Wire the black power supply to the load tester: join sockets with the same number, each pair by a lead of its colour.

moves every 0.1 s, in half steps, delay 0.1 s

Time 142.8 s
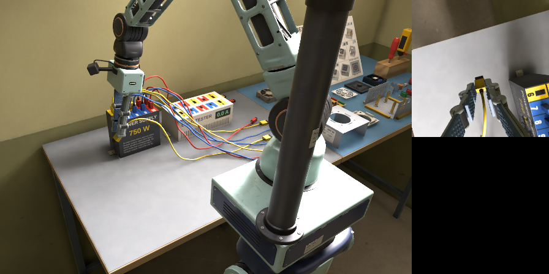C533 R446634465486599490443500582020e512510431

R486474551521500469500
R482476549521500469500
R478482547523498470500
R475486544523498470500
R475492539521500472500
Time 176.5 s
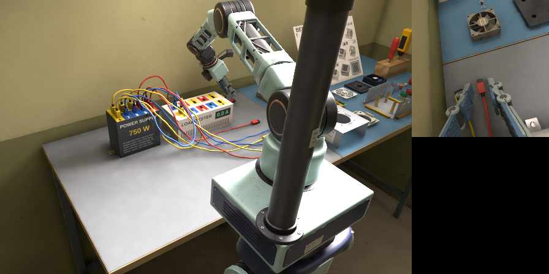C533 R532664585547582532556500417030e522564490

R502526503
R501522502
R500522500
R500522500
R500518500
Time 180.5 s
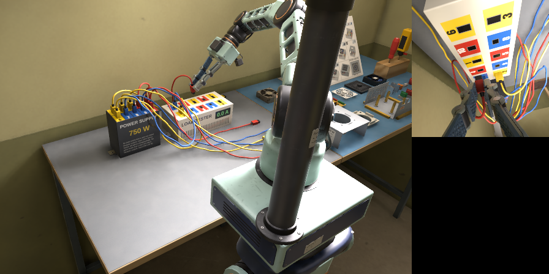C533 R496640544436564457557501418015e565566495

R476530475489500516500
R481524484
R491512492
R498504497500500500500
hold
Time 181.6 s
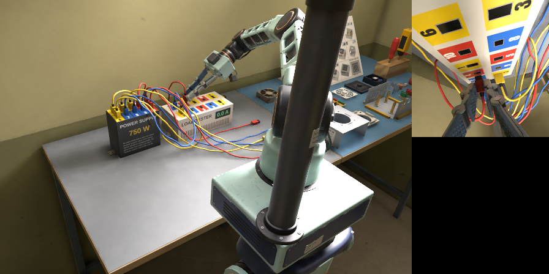C533 R492646541433558453558500418015e564572497

R500512500
R500514500
R500518500
R499524498500500497500
R497530500502500496500
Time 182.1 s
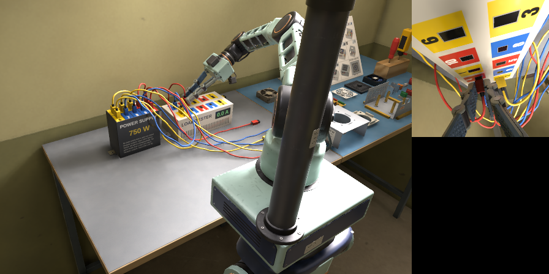C533 R492649541432557453558501418015e564574497

R497534500504500495500
R497534500502500493500
R497524500
R500514500502500496500
R500504500500500497500
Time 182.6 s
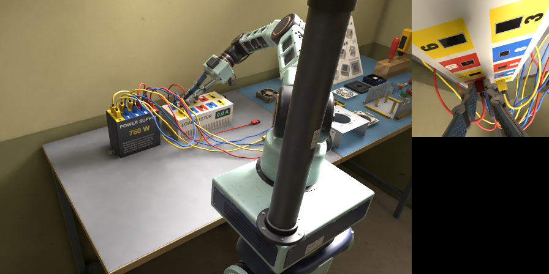C533 R491650541433557453558501418015e564575497

R500498500
R500496500
R500496500500500500500
hold
hold
R500498500500500500510
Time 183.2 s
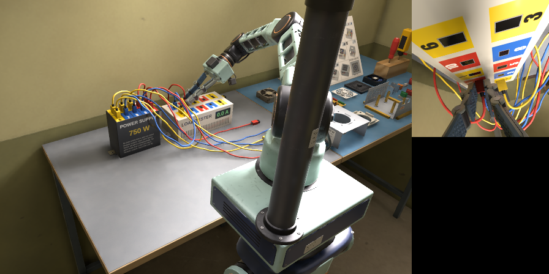C533 R491650540433558453557500418015e564574497

R501498502500500500507
R505496504
R510492507
R518482514
R526474515502500499503
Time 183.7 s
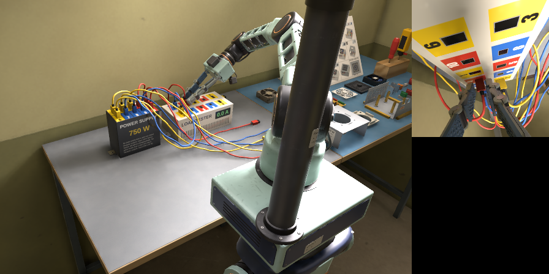C533 R492649541433558453557500418023e564574497

R537474509506500488500
R547478499512502479500
R551484491515502471500
R551490484517502467500
R551496481517502467500
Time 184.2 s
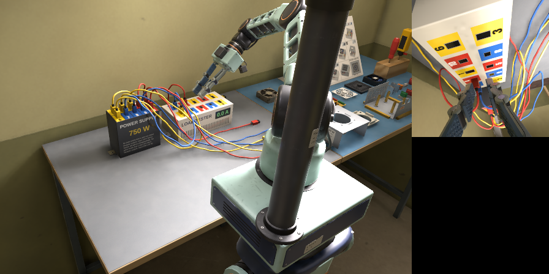C533 R504642542444572460556498417026e568555492

R554498479517502467500
R559500478519502466500
R559502475519502466500
R561504474517502467500
R563506475517502467500
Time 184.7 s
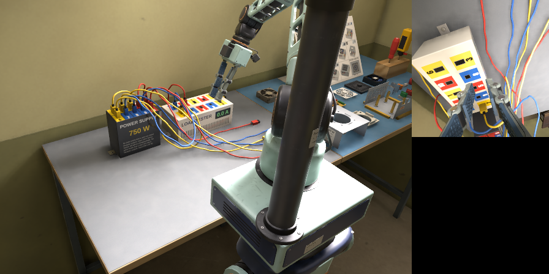C533 R520642536469592476553495415026e566533480

R565508473519502466500
R565510473519502466500
R566512475516502465500
R568512477516504465500
R566516478519504466500
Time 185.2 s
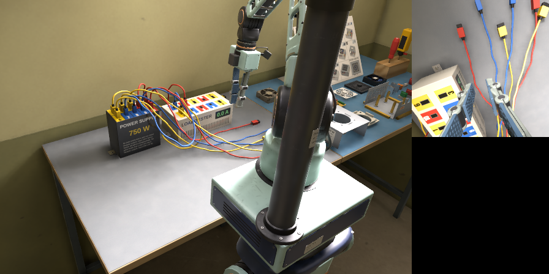C533 R538645529499600492549494413026e558519468

R563516477519502466500
R563518477516502465500
R561518481516504465500
R558520484519504466500
R555522483519502466500
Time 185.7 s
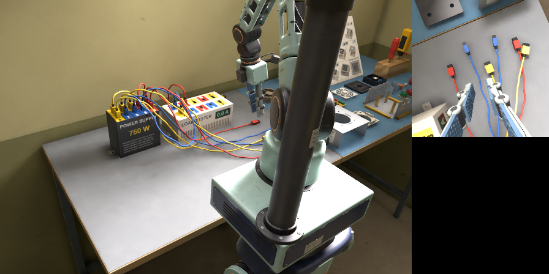C533 R554649523527596507545494411026e548515463

R554524485518502464500e429518506
R550524487516504465500e421530512
R547526489519504466500e409542516
R541526491519502466500e402554516
R538526494519502466500
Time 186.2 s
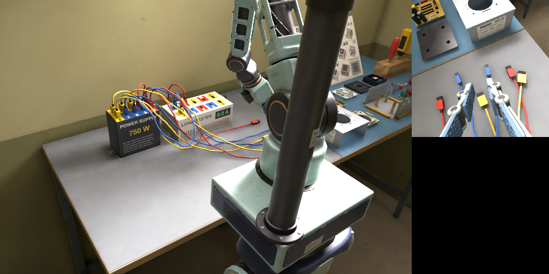C533 R569656519558579522540496409026e523524465

R535528496519504466500
R535532496518504464500
R532536499517502467500
R523536500513502478500
R514530499507500490500
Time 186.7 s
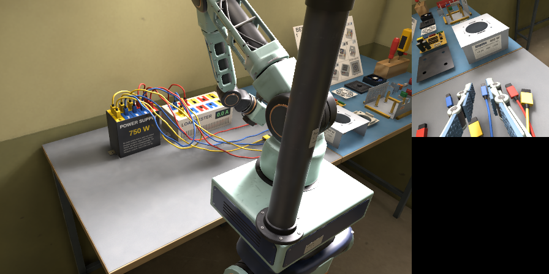C533 R577663518577555531537499407026e503543470

R507518500502500496500
hold
R500500500500500500500
hold
hold
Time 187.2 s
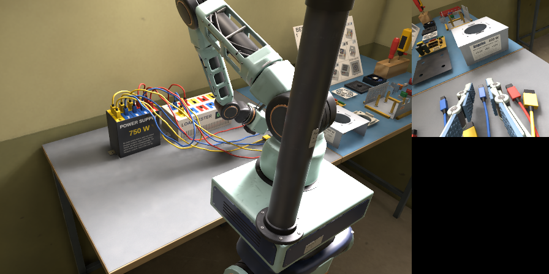C533 R579667518580550532537500407026e499551471

R502510503500498500496
R505520504500496500500
R504524502
R501522502
R498520501
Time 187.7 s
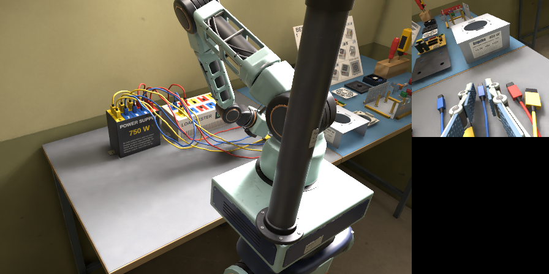C533 R580671519580550534539500408022e498556473

R500516500
R500510500
R500510500498500501490
R500510500500500503490
R500510500500500503490
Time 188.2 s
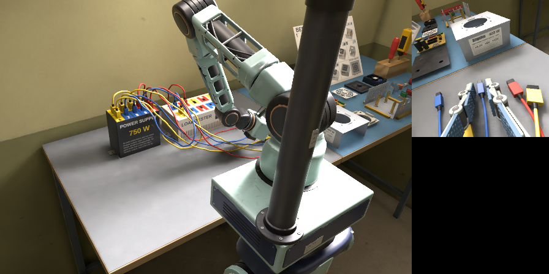C533 R580672519580549534539500408019e497557473

R496510505500500503486
R496510505
R496510505498498504500
hold
hold
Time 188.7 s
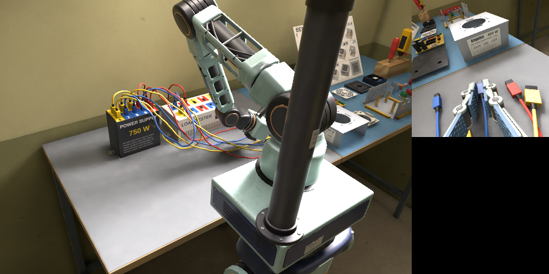C533 R581672518580549533538500408011e498557473

hold
hold
R482490503496498508500
R467470500492496516500
R455452494487496522500
R447450493483498528500
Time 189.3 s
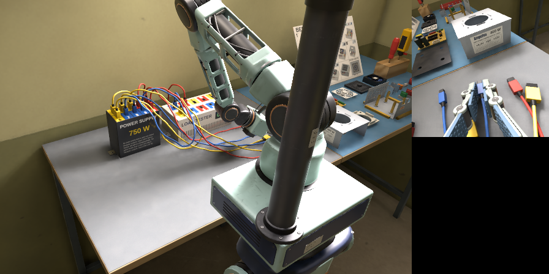C533 R577670519577555533540499408011e500550471

R436452495483498530500
R429454496481496532500
R424454495481496532500
R420456498483496530500
R416458501483496533500
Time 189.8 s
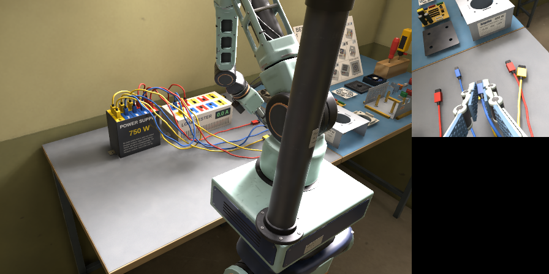C533 R560657517557578525543497410011e520523462

R414460502481498532500
R415462504481498532500
R413466508481496532500
R417470510483496533500
R418474512481496534500
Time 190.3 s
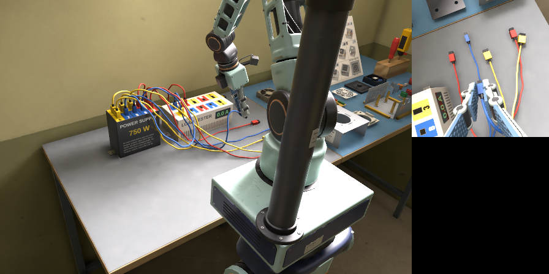C533 R534646518528595511548496412011e539513458

R424476515481496534500
R426480518481496534500
R432486519481496532500
R438490521481496532500
R444494522483496533500
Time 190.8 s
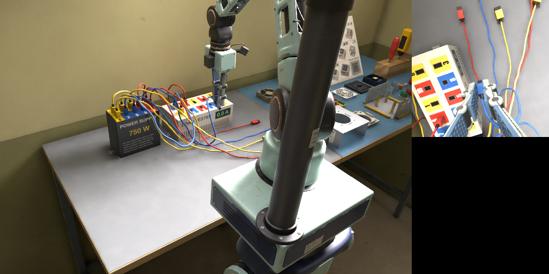C533 R515640523499600495552496415011e549518466

R451498525483496533500
R457504523483498533500
R461508522483498533500
R466512521484496532500
R470518520485496529500
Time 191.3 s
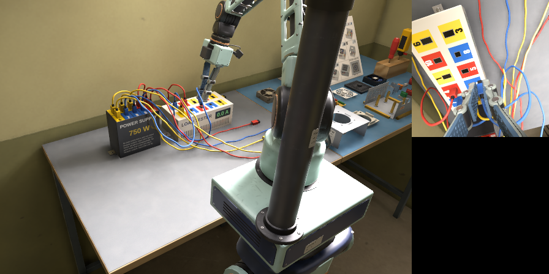C533 R503640529470593479556499417011e559531479

R474522512490498520500
R478520504496500511500
R489512498
hold
hold
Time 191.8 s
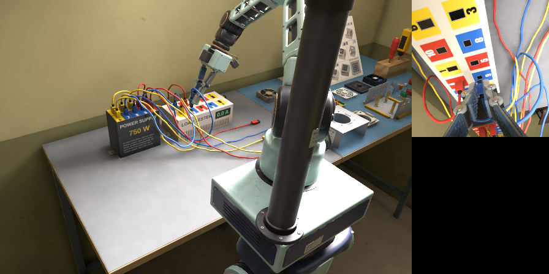C533 R497645531459587472557501418011e561538484

R500500500
hold
R500502500498500501500
R502506499
R502512499498500501500
R500512500
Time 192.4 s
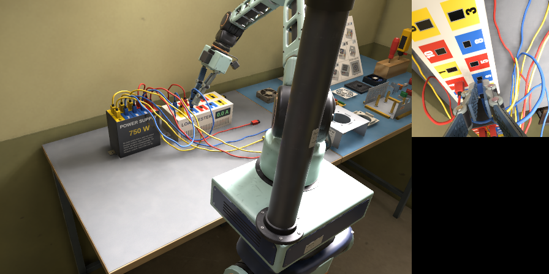C533 R497646531458586472557501418011e561539485

R500510500
R500510500
R500514500
R500518500
R499522498500500497500
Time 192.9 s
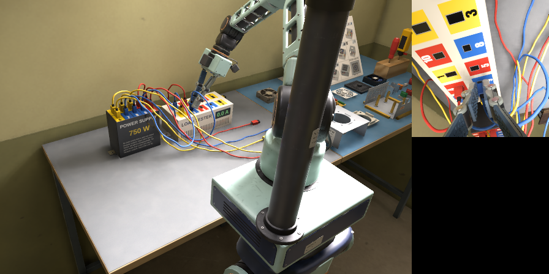C533 R497649531458586472557501418011e561541486

R499526498
R499528498
R499526498500500497500
hold
R500514500500500497500
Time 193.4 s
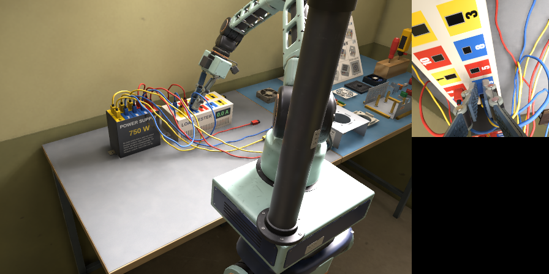C533 R497650531458586472557501418011e561542486

R500504500500500500500
R500500500
R500496500
hold
hold
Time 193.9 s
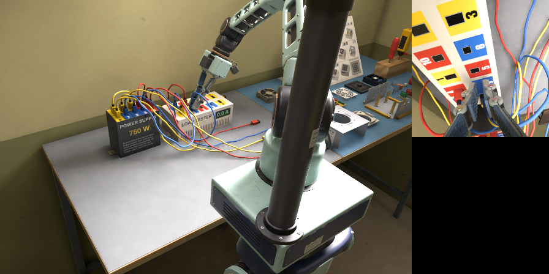C533 R497650531458586471557501418011e561542486

R500498500500500500510
R500498500500500500507
R505494504
R512488509
R522476516
R532466523502500499524
R539466525507500492500
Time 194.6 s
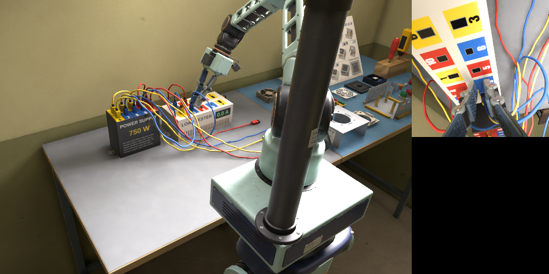C533 R501645534458586472557501418018e563541485

R533472527512498483500
R532476529518498477500
R531482531519498473500
R531488537521498472500
R530494543524496472500
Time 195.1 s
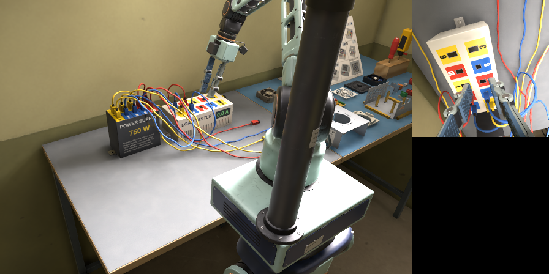C533 R510640541475595483559501419035e558534481

R529498548524496472500
R528504554522498473500
R524510562521498472500
R522516566521498472500
R519522568522498473500
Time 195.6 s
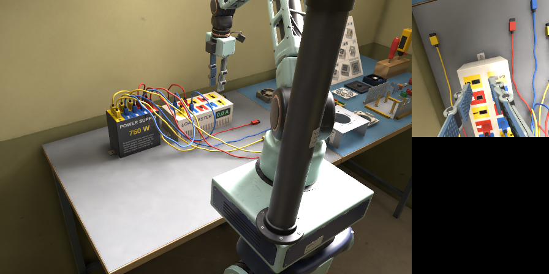C533 R518641557504600505562501421035e545533481

R517526570524498472500
R514532572524496472500
R510538573524496472500
R510544573524498472500
R505546569522498473500
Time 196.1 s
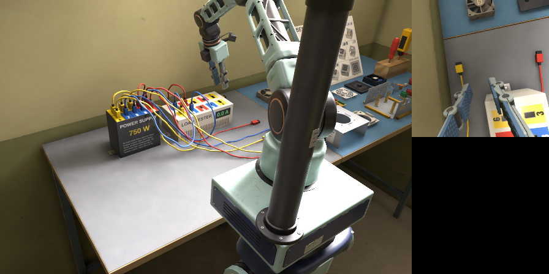C533 R522650577529592525564501423035e530546486

R503548563522498473500
R500550560522498473500
R497550550520496477500
R497548540515496484500
R501538524510498490500
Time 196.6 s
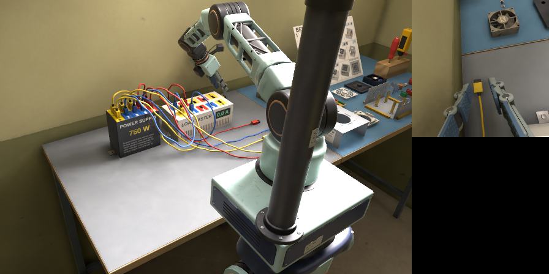C533 R522661591546579540566500425035e519565489

R501530514
R499518506
hold
hold
hold
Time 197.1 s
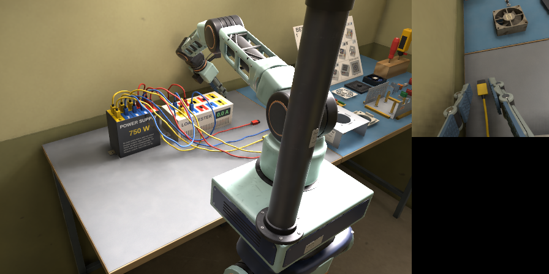C533 R522666593548577542566500425035e516574490

R500510500500500500496
R500520500
R500526500
R500524500
R500518500
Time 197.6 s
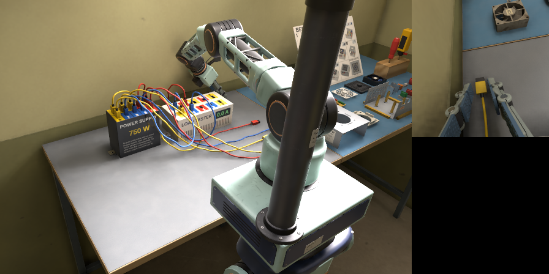C533 R522670593548577542566500425031e516577490

R500514500
R500508500
hold
hold
R500506500500500500468
hold
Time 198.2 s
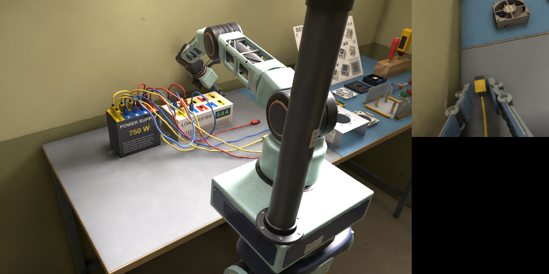C533 R522672593549576542566500425031e516579490

hold
hold
hold
hold
hold
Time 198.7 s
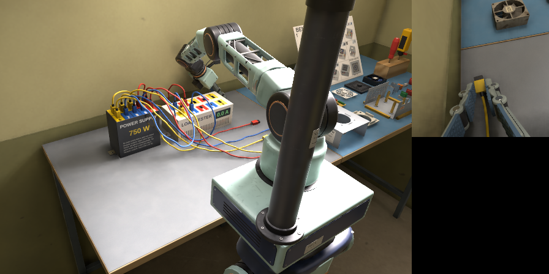C533 R522672593549576542566499425020e516579490

hold
R494484495496500508500
R485462486491500514500
R481442474484502519500
R475438467478502524500
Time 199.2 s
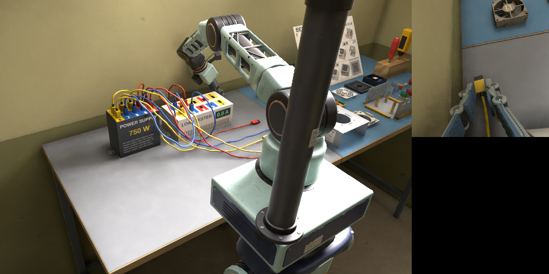C533 R520665590542583538566501425020e519569490

R472440463476502528500
R470440457475502529500
R468440454475502529500
R467444453476502528500
R469448449475502529500
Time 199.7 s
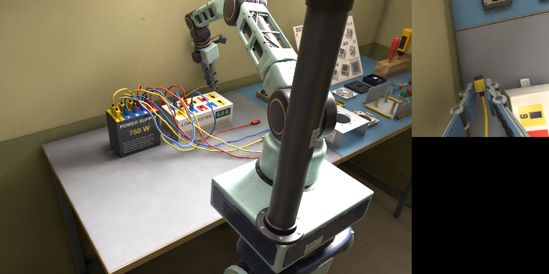C533 R511650579519597518564502423020e530554490

R470450447475502529500
R471454449475502529500
R474458449475502529500
R478466451475504529500
R482472453476504528500
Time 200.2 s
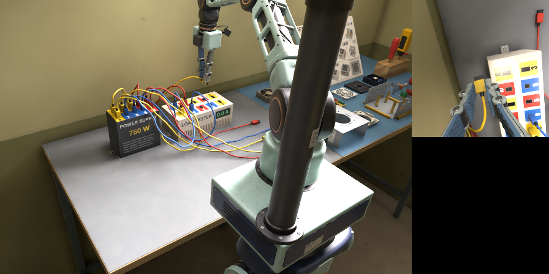C533 R504638566492600497562502421020e541548489

R485480456476502528500
R487484460476502531500
R493492465476502531500
R497498467476502528500
R498504471476502528500
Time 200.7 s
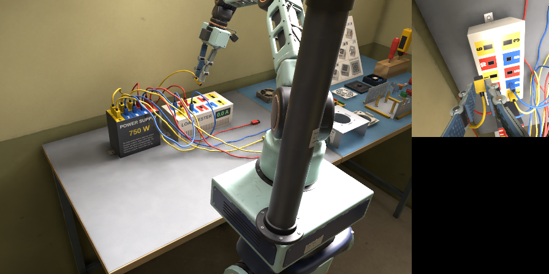C533 R501634555466591477559502419020e553550491

R501510474476502528500
R503516478477502530500
R504520479477502530500
R506526481477502530500
R505534484479502526500
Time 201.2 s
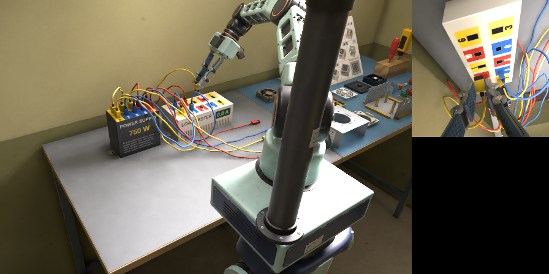C533 R501638550445574462558501418020e561560494

R499534486485500516500
R493528488493500508500
R494516492
hold
hold
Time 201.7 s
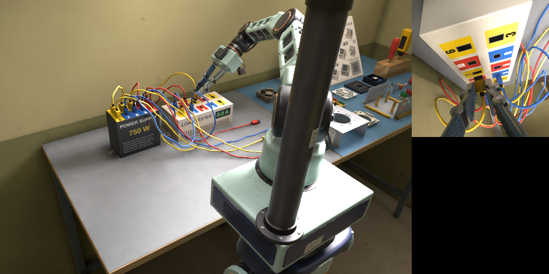C533 R501645546437564456557500418020e564571497

hold
R497506500
R494512499
R496512501500498500500
R498510501
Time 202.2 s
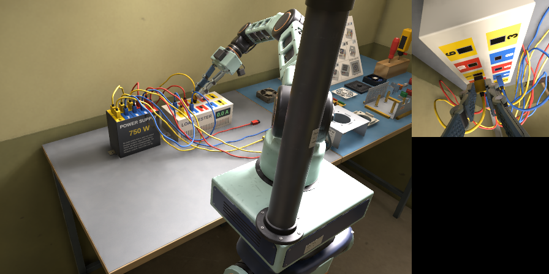C533 R500646547437564456558500418020e564573497

R500512500
R502516499
R500518500
R499524498500500497500
R497530500501500494500
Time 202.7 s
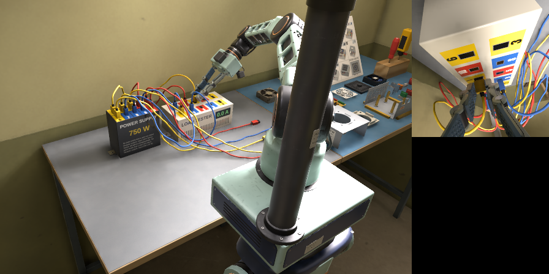C533 R500648547437563455558500418020e563575498

R497534500
hold
hold
R499514498502500496500
R500504500500500497500
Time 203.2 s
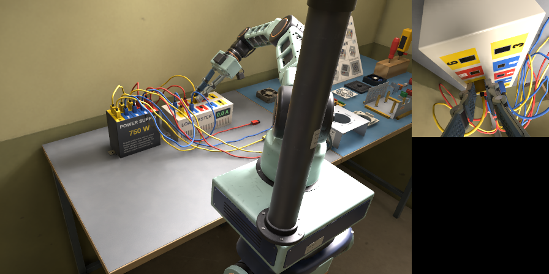C533 R500650547437563455558500418020e563576498

R500498500
R500496500
hold
hold
R500498500498500501510
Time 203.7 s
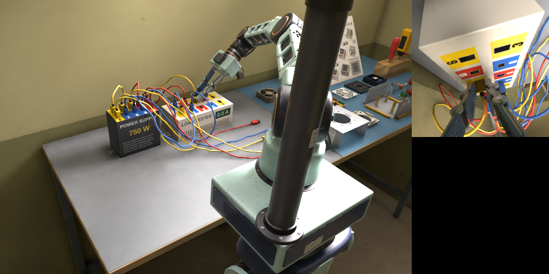C533 R500649547438564455558499418020e563575497

R500498500498500501507
R505494504500500500500
R510490507
R520482513
R528476517500500497510
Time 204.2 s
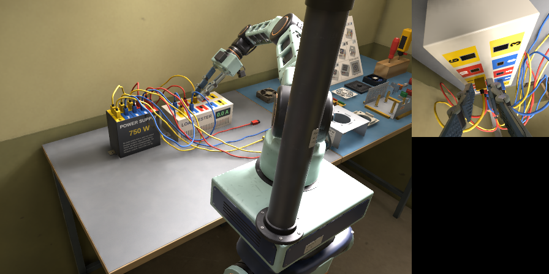C533 R502647548437564455558499418027e563575498

R542472519503500490500
R554470515506498481500
R558478507509496473500
R557490499510496467500
R555498493511496464500
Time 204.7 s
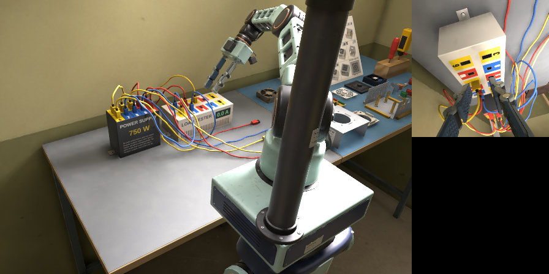C533 R514641551449575458558494419037e563569496

R554502492512494463500
R554506489512492463500
R554510489513492465500
R556514488516492465500
R555514486516490465500
